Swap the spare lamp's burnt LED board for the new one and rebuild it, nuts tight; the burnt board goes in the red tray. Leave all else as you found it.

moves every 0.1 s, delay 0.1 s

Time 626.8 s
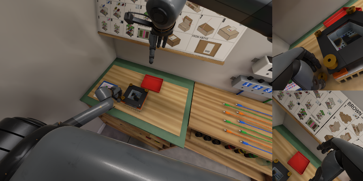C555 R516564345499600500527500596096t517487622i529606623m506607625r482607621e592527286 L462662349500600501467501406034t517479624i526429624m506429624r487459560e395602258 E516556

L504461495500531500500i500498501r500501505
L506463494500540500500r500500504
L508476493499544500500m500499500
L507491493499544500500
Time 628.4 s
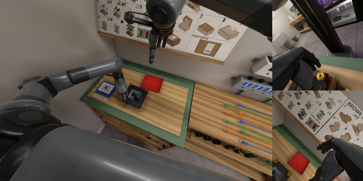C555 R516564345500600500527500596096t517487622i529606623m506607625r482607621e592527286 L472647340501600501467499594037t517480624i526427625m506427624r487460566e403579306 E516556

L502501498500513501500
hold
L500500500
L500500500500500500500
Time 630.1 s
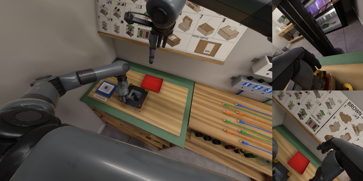C555 R516564345500600500527500596096t517487622i529606623m506607625r482607621e592527286 L473653340500600500483500598023t517473624i525433625m506435625r487460566e410581310 E516556

Lt500497499i500503500m500501499
L500500499501495500500t501490497i500505499m500504498r500500498
L501499499501477500500t501489497r500500497
L501499498500457500500t501491497i500503498r500500497
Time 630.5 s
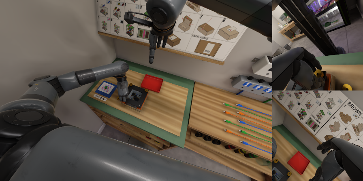C555 R516564345499600500527500596096t517487622i529606623m506607625r482607621e592527286 L472653340500600501467499594019t517472623i525437625m506436624r487460565e406581307 E516556

L501499498499448499500t501490497i500503498m500504498r500500497
L502498497500447499500t502487497i500504499r500500497
L503498497500446500500t502485496i500505499m500505498r500500497e467488468
L504498497500447500500t503483495i500506498m500506497r500500497
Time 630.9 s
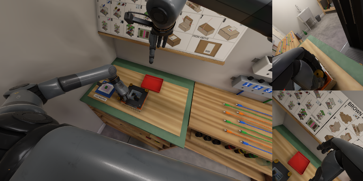C555 R516564345500600500527500596096t517487622i529606623m506607625r482607621e593527286 L473653339499600500414499551019t516472623i525437624m506436624r487460561e396580297 E516556

L503499498500450500500t503481494i499507498m500507497
L502499499500454499500r500499498
L501499500501457499500t504480494i499508498m500509497r500499498
L501499501501459500500e495523464
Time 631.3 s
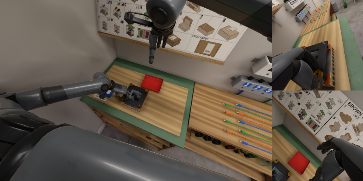C555 R516564345499600500527500596096t517487622i529606623m506607625r482607621e592527286 L473653340500600500404500471018t516471623i525437624m506436624r487459558e384576282 E516556

L501499501500457500500r500499499
L500499502501453500500e518555448
L500499501501450500500
L501498501501448501500
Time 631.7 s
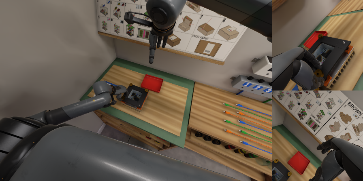C555 R516564345500600500527500596096t517487622i529606623m506607625r482607621e592527286 L473653339501600499444500417018t517471623i525437624m506437624r487458557e391597262 E516556

L501499501500447501500
L501499501500446501500
L501499502500446502500e561533492
L500499502500450502500
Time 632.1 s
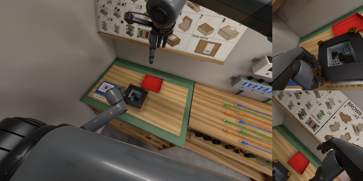C555 R516564345500600500527500596096t517487622i529606623m506607625r482607621e592527286 L473653340501600500522499402018t517471623i525437624m506437624r487458557e416616252 E516556

L500499501500469501500
L501499501500489501500
L500499501
hold
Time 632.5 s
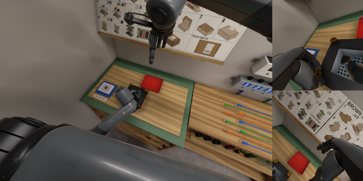C555 R516564345500600500527500596096t517487622i529606623m506607625r482607621e592527286 L473653340501600500548500412018t517472623i525437624m506437624r487458557e425619252 E516556

Lt502485496i499507498m500506498
Lt500495499i500502499m500502499
L500499501500501500500t500501500i500499500m500499500
Lt500501500m500499500
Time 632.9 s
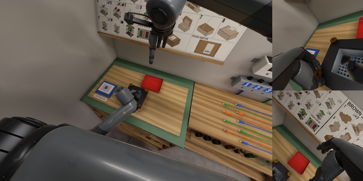C555 R516564345499600500527500596096t517487622i529606623m506607625r482607621e592527286 L473653340500600500547500412020t516473624i525437624m506436624r487458557e425619252 E516556

L501500500500505500500t500501500i500498500m500498500
L501499499500524501500t500501500i500497500m500497500
L501497498500544501500t500504499i501493500m500494500r500501501e449480501
L499497498500552500500t500506499i501493500m500493500r500501505
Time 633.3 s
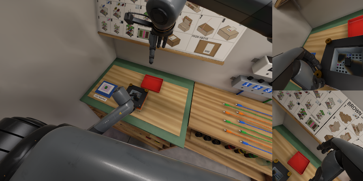C555 R516564345499600500527500596096t517487622i529606623m506607625r482607621e592527286 L474652340499600500514500401027t516476623i525433624m506432624r487458557e413615252 E516556

L498498499500554499500t500504500m500495500r500502506e440462516
L498499499500553499500r500501506
L498499500500551499500r500500505
L500499500500550499500t500499500
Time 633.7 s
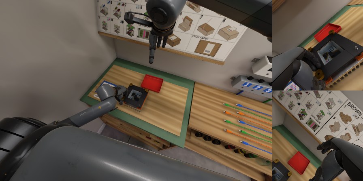C555 R516564345500600500527500596096t517487622i529606623m506607625r482607621e592527286 L473652339500600500439500421036t516480623i526428624m506427624r487460565e391596263 E516556

L501500499500549499500r500500502
L500500499500546499500
L500499499500543500500
L500499499500543500500
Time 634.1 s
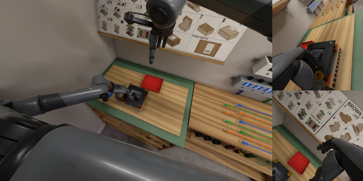C555 R516564345500600500527500596096t517487622i529606623m506607625r482607621e592527286 L473652339499600501402500479035t516479623i526428624m506427624r487460566e384575283 E516556

L501499499499545500500
L500498499499549499500
L499499500499553499500
L498500501499554500500
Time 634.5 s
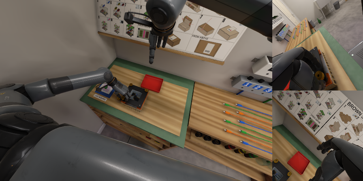C555 R516564345500600500527500596096t517487622i529606623m506607625r482607621e592527286 L473652339500600501413500549035t516479623i526428624m506427624r487460566e393576297 E516556

L499501501500554500500
L499502501500554500500
L499503500500550501500
L500501500499532501500
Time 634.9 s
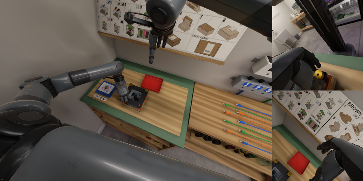C555 R516564345500600500527500596096t517487622i529606623m506607625r482607621e592527286 L472653340501600501474500596035t516479623i526428624m506427624r487460566e407580308 E516556

L500500500
L499500500500502500500
hold
hold
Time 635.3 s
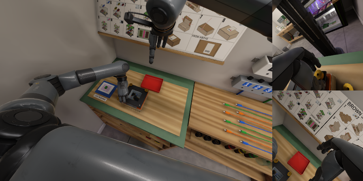C555 R516564345500600500527500596096t517487622i529606623m506607625r482607621e592527286 L473653340501600500483500599035t516479623i526428624m506427624r487460566e409580310 E516556

L501500499500500501500t500498500i500501500m500502500
L501500499500499501500t500492500i499507500m500508500
Lt500499500i500500501m500500501
L499500500500499500500t501494499i500502500m500502499r500500499
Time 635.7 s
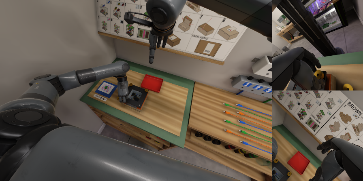C555 R516564345499600500527500596096t517487622i529606623m506607625r482607621e592527286 L472653340500600500482500598027t516475623i525431625m506432625r487460566e409580310 E516556

L499500500500498500500t501489497i500504499m500503498r500500497
L500499500500495501500t502484496i499507498m500507497
L501499499500477501500r500500497
L501499497500456500500t502486497i500504499m500505499r500500497
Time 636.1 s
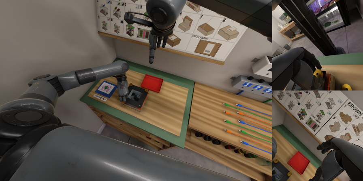C555 R516564345499600500527500596096t517487622i529606623m506607625r482607621e592527286 L472653340499600500466499594020t517471622i525435623m506434623r487460563e406580307 E516556

L502498496500447499500i500504499r500500497
L503498496500446500500i500505499m500505499r500500497e465490470
L504499496500446500500t501485496m500506499r500500497e467486470
L504499497500447500500
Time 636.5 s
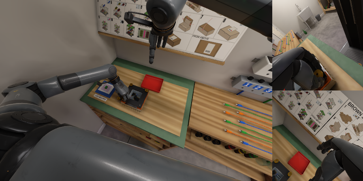C555 R516564345500600500527500596096t517487622i529606623m506607625r482607621e593527286 L473652340498600500409498541019t516471623i525437623m506435623r487460559e393576295 E516556

L504500498500450500500t502484496r500499498
L503500499501455499500m500506498
L501500500501458499500r500499499e488506471
L501500501501459499500
